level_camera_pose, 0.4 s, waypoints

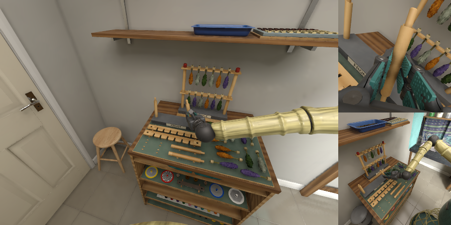R 124 484 620, -14 31 94, 96 -17 20, 20. Camera 646, 0 60 80, 100 0 0
R531621405486531594596483520020

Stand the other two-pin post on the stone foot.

R549623414490508599599496511010
